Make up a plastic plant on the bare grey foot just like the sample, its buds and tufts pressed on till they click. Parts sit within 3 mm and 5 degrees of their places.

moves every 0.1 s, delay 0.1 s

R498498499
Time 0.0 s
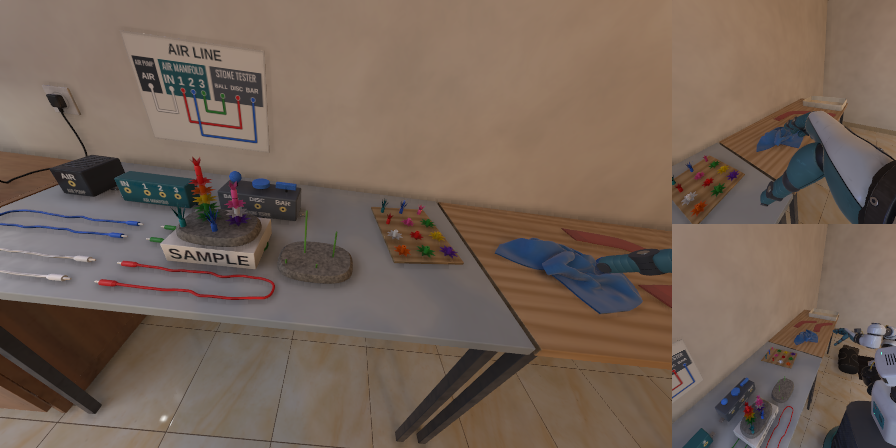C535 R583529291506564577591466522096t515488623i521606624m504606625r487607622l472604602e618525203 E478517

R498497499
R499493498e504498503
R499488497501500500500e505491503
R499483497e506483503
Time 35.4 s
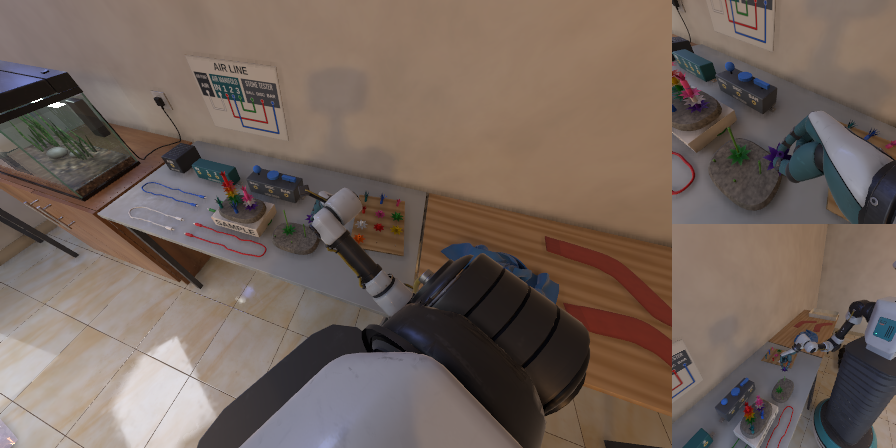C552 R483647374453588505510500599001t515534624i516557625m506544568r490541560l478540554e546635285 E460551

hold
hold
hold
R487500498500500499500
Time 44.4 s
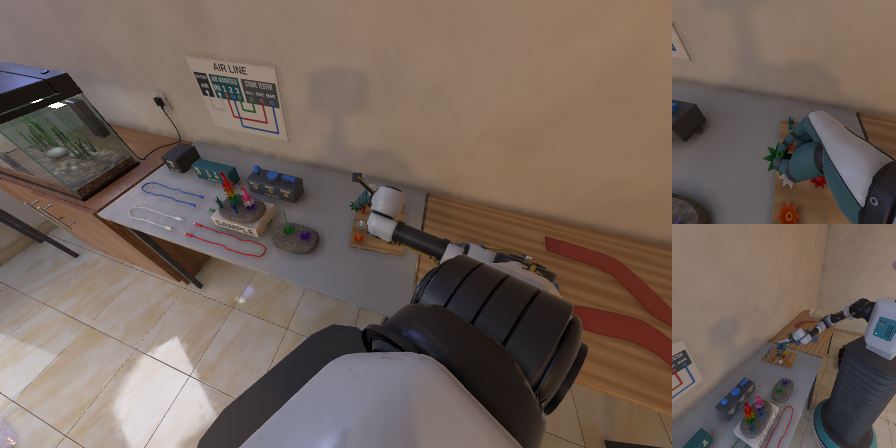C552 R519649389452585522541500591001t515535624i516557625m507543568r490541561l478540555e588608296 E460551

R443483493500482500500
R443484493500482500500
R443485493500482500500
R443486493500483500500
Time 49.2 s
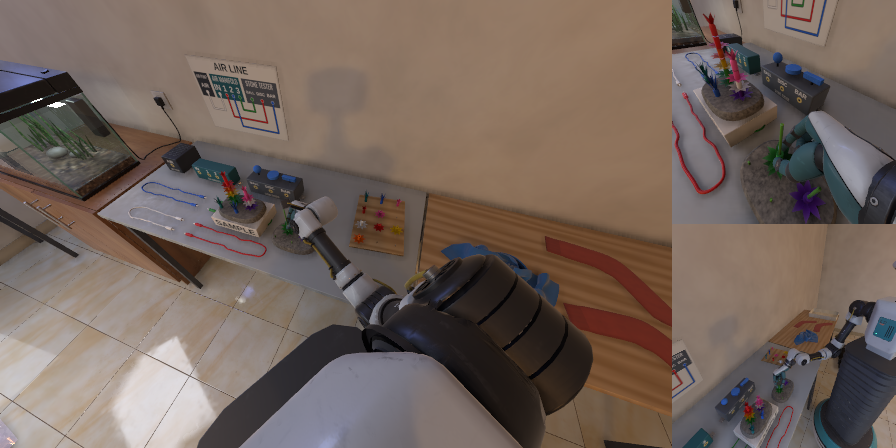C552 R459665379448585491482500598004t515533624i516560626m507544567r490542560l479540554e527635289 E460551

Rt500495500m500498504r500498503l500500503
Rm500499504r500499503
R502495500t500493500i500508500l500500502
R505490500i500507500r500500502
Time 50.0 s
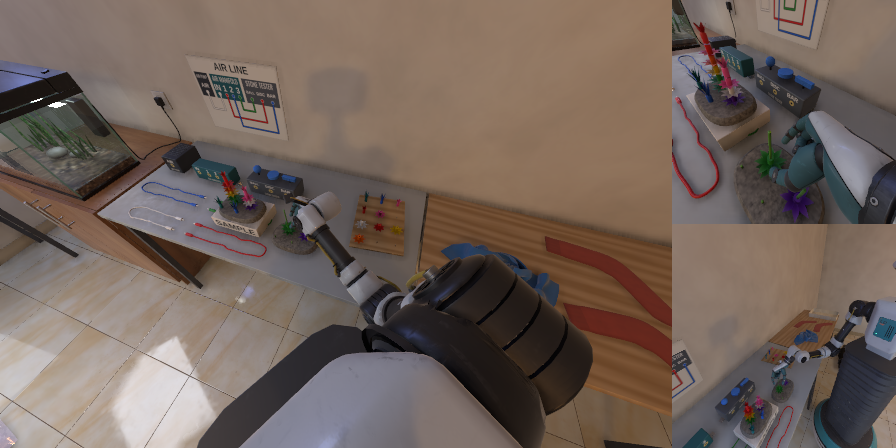C552 R464660381448585493487500599025t515519624i515575625m506544574r490540565l478540558e531635291 E460551

R556494509500519498500
R558499503500518498500
R559503497500517498500
R560505495500517498500
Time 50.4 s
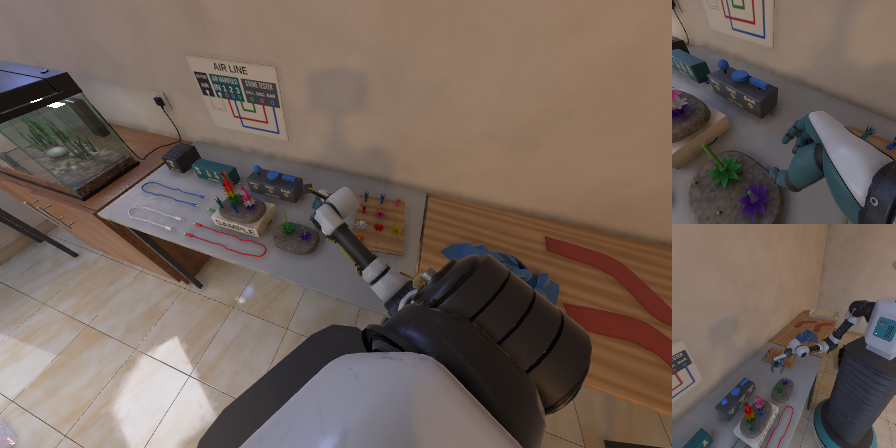C552 R484657387450586506512500599026t515519624i515575625m506544574r490541566l478539559e546633291 E460551

R559506495500517499500
R559507497500518499500
R558507498500518498500
R557507498499517498500
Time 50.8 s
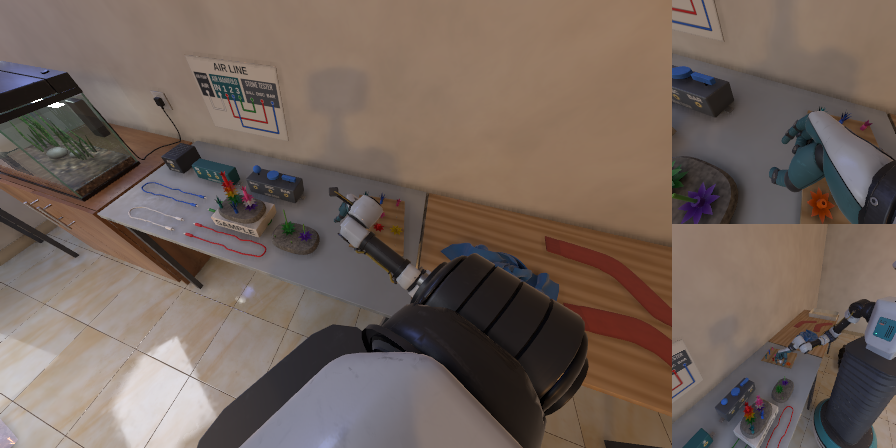C552 R507660386454587517534500594026t515519624i515575625m506544574r490541566l478539559e568627288 E460551

R551507498499516499500
R542507498500514499500
R526506498500510499500
R512505499500506499500
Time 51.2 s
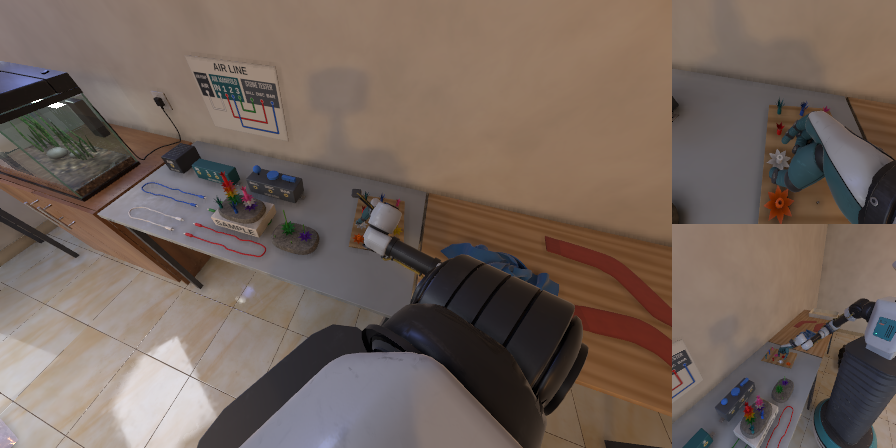C552 R528663385460588525553500585026t515519624i515575625m506544574r490541566l478539559e583617288 E460551

hold
R499501500
R499500500500501499500
hold
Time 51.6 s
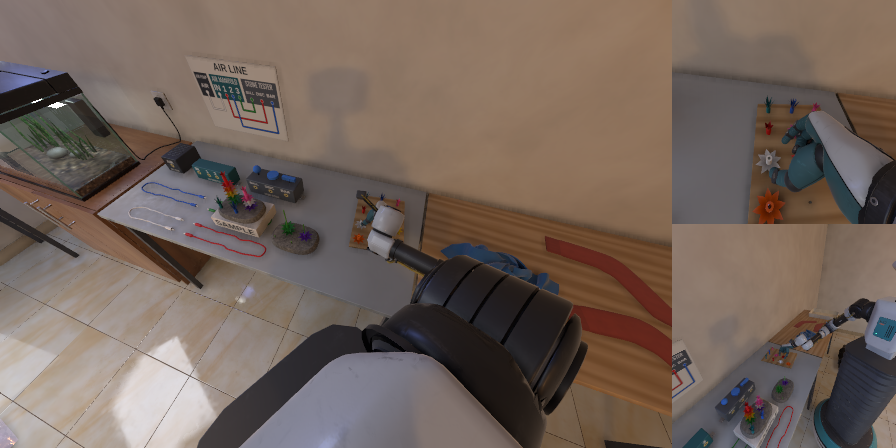C552 R531665385462588528558500582026t515519624i515575625m506544574r490541566l478539559e584616287 E460551

hold
R494510504t500508500i500492500
R489520508t500512500i500489500
R487524508499500501500t500512500i500488500
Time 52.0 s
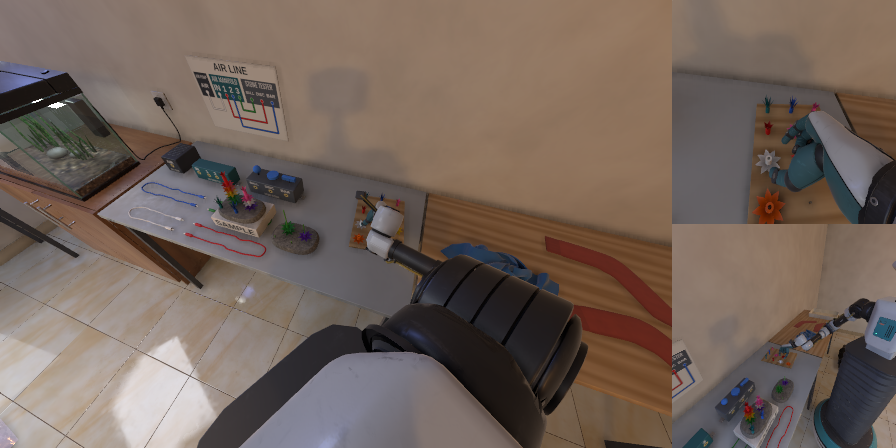C552 R531666386463588528558499581024t515520624i515574625m506544574r490541566l478539559e582618287 E460551

R491517505t500511500i501488500
R496509502500500500500t500501499i500497499r500500499
Rt501504499i501495499m500500497r500500497l501500498
Rt500499500i500499500m500500499r499500500l501500500
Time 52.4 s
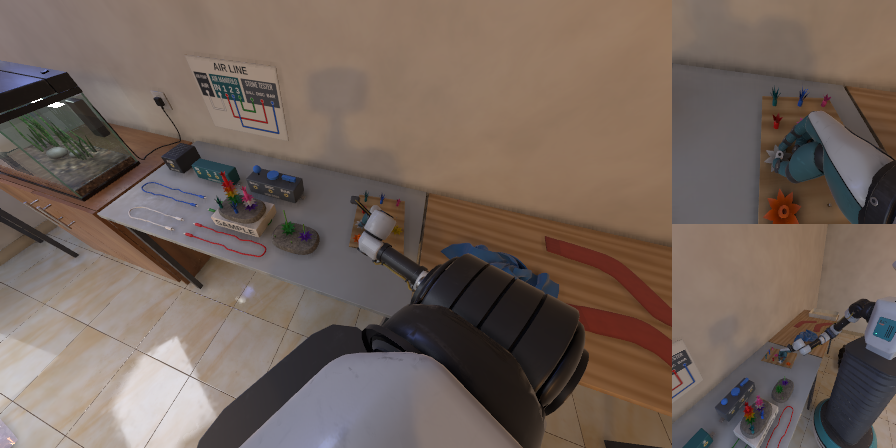C552 R528674388462588527558500581003t515533624i516560625m506544574r490541566l478539559e573625285 E460551

Rt500504499i500495499m500500499r500500499l500500499
Ri500496499m500500498r500500498l500501498
R499499499m500500497l500500497
Rm500500497r500500497l501500498
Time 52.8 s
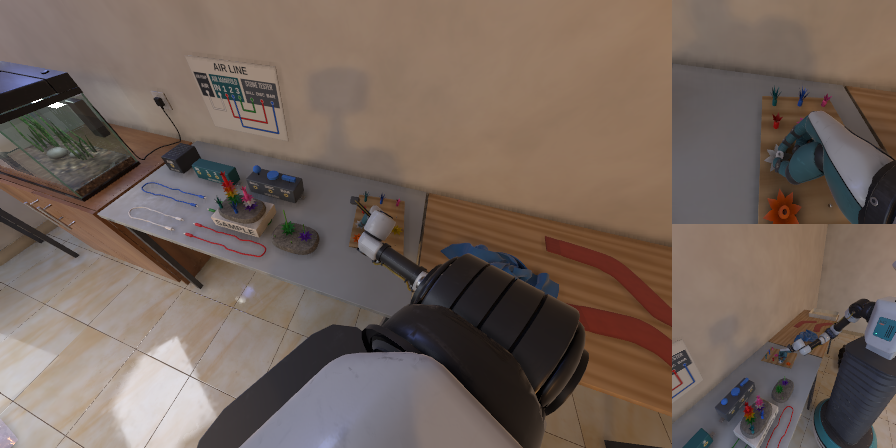C552 R528674388462588527558500581002t515534624i516557625m506544572r490541564l478539558e573625285 E460551

Rm500500497r500500497l500501498
Rm500500497r500501498
hold
Rr500501499
hold
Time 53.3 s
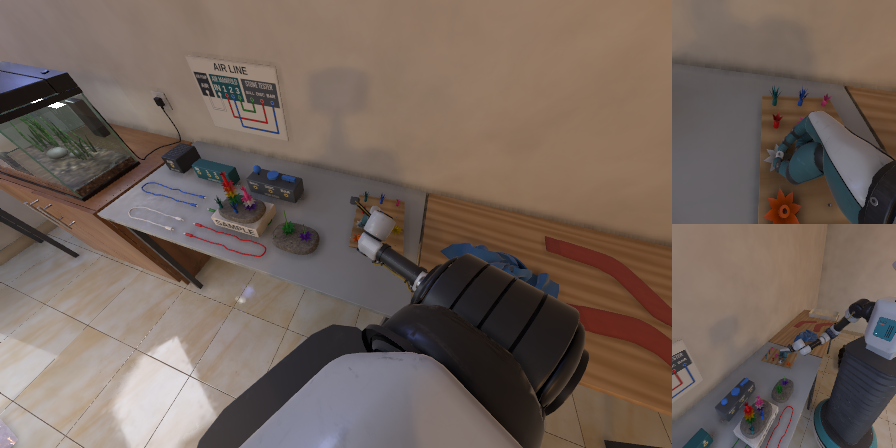C552 R528674388462588527558500581002t515534623i516557625m506544568r490542560l478541555e573625285 E460551

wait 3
R499499500
hold
hold
R499494500
R499489500
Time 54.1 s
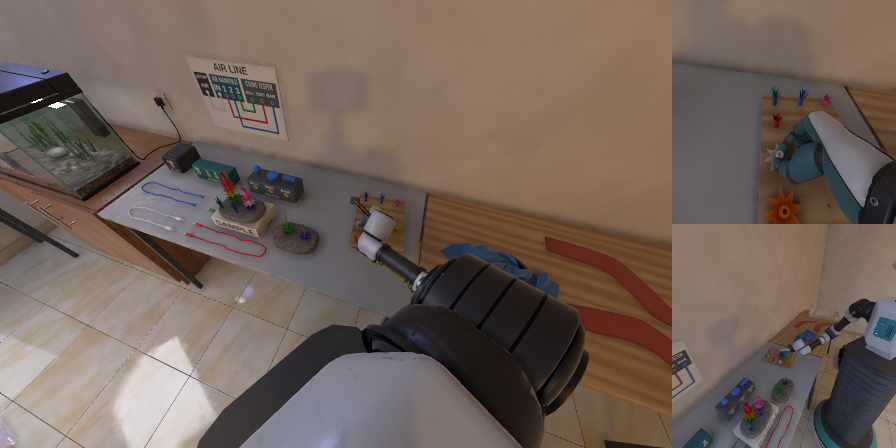C552 R528674388462588527558500581002t515534623i516557625m506544568r490542560l478541555e573625285 E460551

R499482500
R496478499500499500500
R485475496500494500500
R470475493500488500500
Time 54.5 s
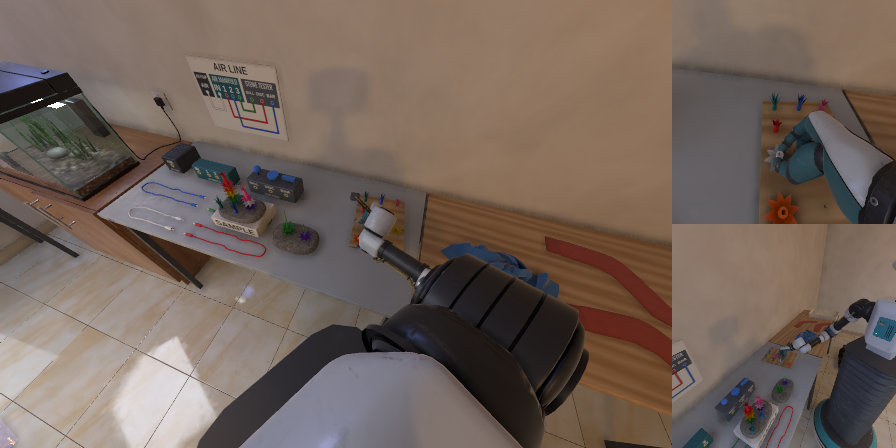C552 R527669388462588527558500581002t515534623i516557625m506544568r490542560l478541555e575623287 E460551

R457475490500483500500
R449475488500481500500
R445475487500480500500
R443475487500480500500
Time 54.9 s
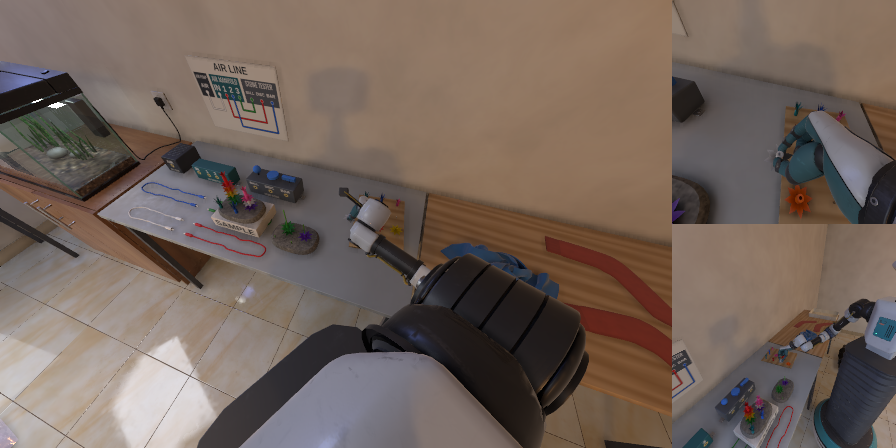C552 R513660385457588520542500591002t515534623i516557625m506544568r490542560l478541555e572625288 E460551

R443476487500480500500
R445478487500480500500
R452480488500483500500
R462485490500486500500
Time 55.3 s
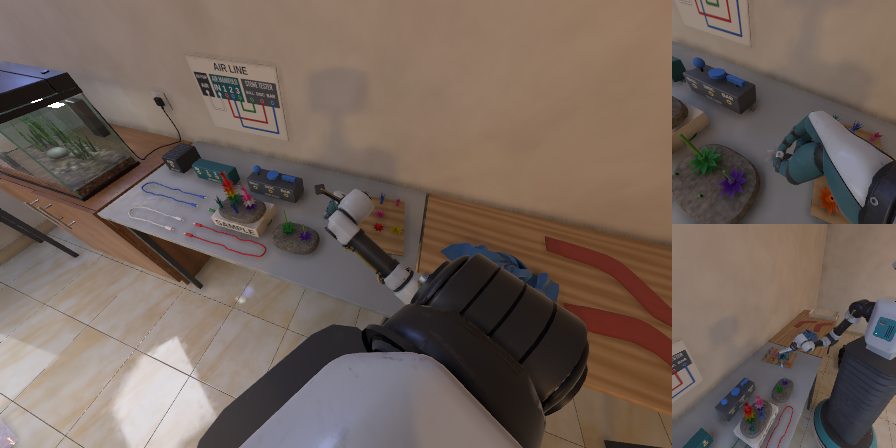C552 R492651379454588508516500599002t515534623i516557625m506544568r490542560l478541555e556632288 E460551

R475491493500491500500
R486496496500494500500
R495498498
hold
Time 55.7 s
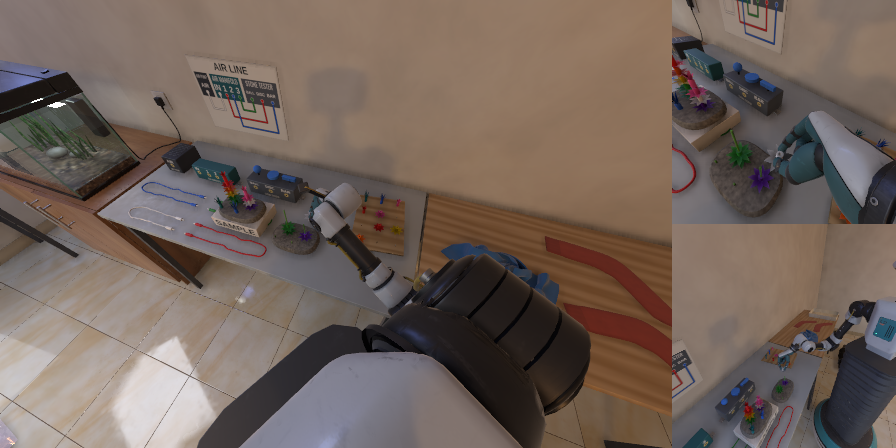C552 R481647377453588501503500600002t515534623i516557625m506544568r490542560l478541555e546634289 E460551

hold
hold
R491500493
R483502488
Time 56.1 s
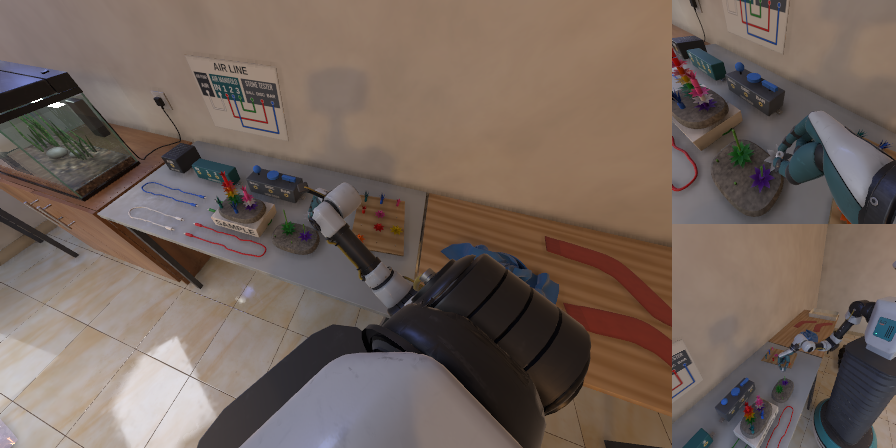C552 R481647376453589501501500600002t515534623i516557625m506544568r490542560l478541555e545634289 E460551

R481503487t501503500
R486503491500500500500
R493504495
R498505498
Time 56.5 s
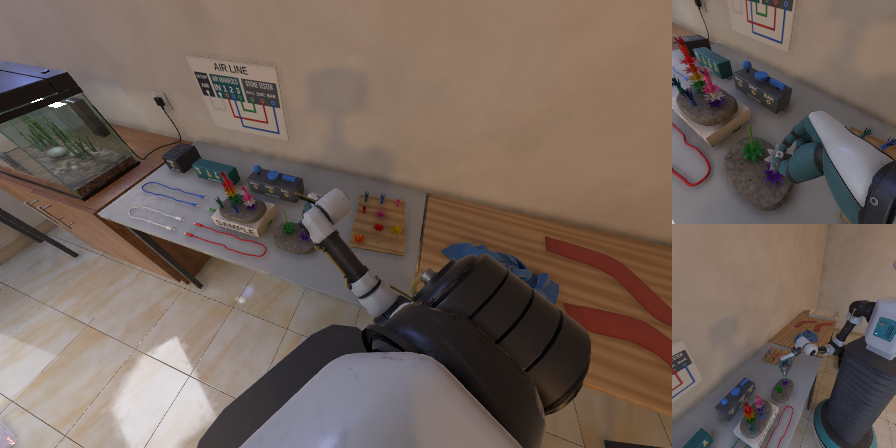C551 R475649372453588501501500600002t516534624i516557625m506544568r490542560l478541555e538637284 E460551

R500505499
R500505499
R499505499
R499507499
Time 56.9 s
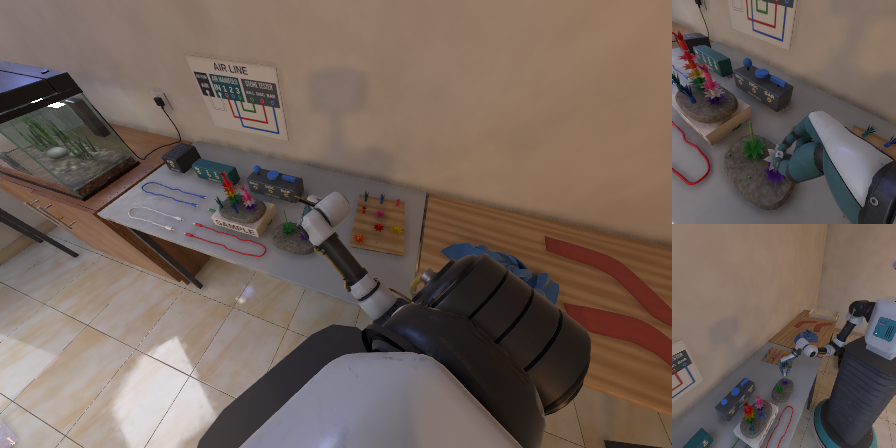C552 R474651372453588500501500600001t516534624i516557625m506544568r490542560l478541555e537637283 E460551

R499511499
R500518499
R500525499
R499529499
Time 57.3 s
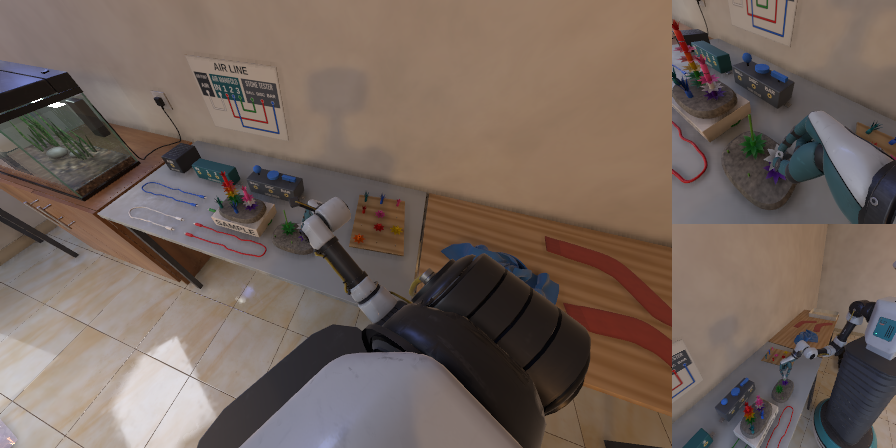C552 R475657372453588500501500600001t516534624i516557625m506544568r490542560l478541555e537637281 E460551

R499522499
R499512499
hold
hold
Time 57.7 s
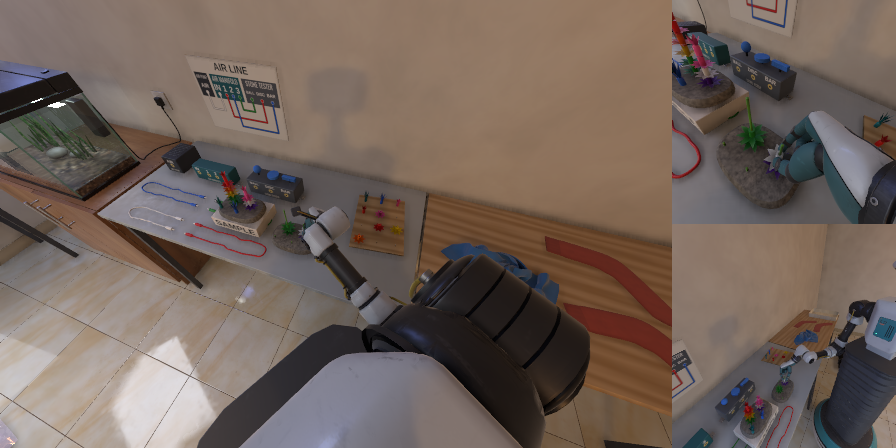C552 R474665372453588500501500600001t516534624i516557625m506544568r490542560l478541555e537638279 E460551

R500499499
hold
hold
R499499499500499500500t500502500i500499500
R499499499500498500500t499500500i500500501
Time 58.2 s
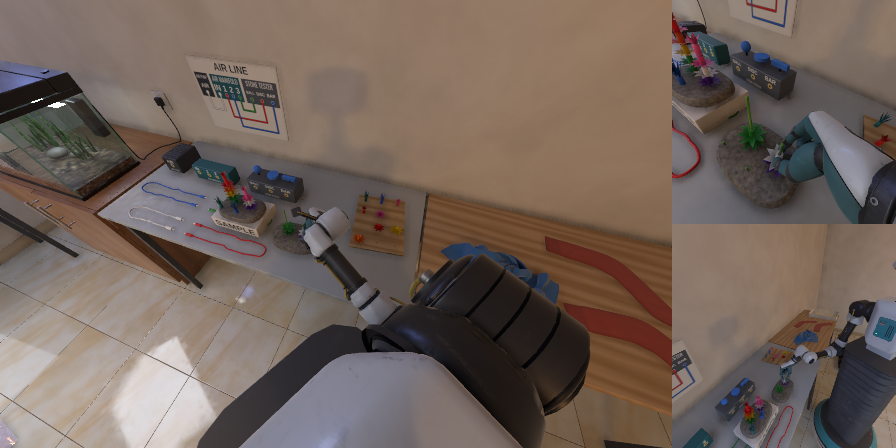C552 R474665372453588501501500600001t516534624i516557625m506544568r490542560l478541555e537638279 E460551

R499499500500498500500t500498500i500502500
Rt500495500i500504500
Rt500492500i499509499m500500502r500499502l500499501
Ri499508500r500500502l500499503
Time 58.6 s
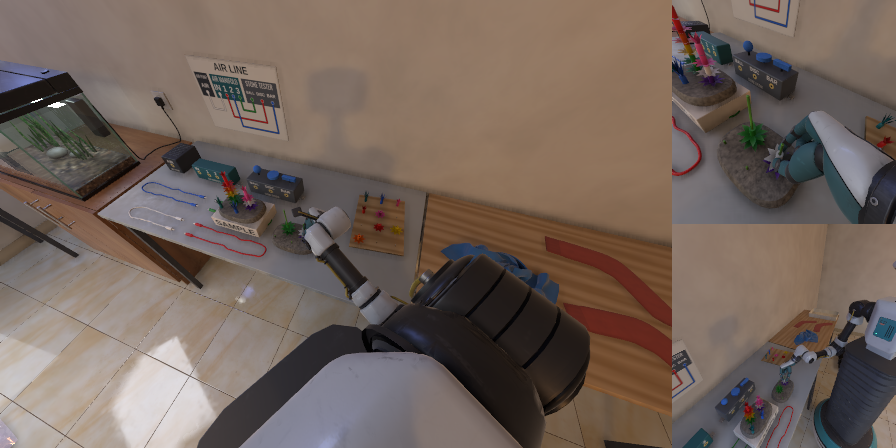C552 R474665372453588499499500600004t516532624i516559625m506544567r490542560l478541555e538638279 E460551

Ri499506500m500501503r499500503l501498503
R500497499t500494500i500507501m500500502r500500502l501499503
R503493499t500492500i500508500m500500502r500500502
R508488499500501500500i500507500m500500502r500500502
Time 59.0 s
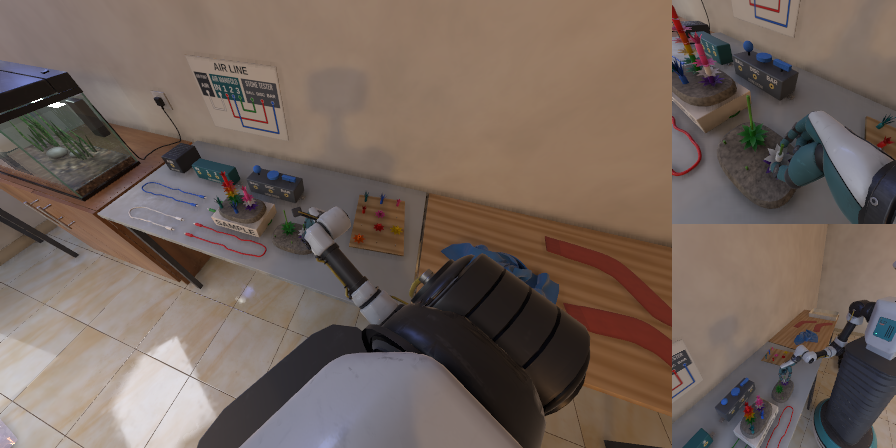C552 R474665372453588499499500600016t515525624i515568625m506544570r490541563l479539558e538638279 E460551

R520486499500507500500m500500502l500500501
R532487499500513500500m500499503
R544492499500518500500r500499501
R551496499501520501500m500500501
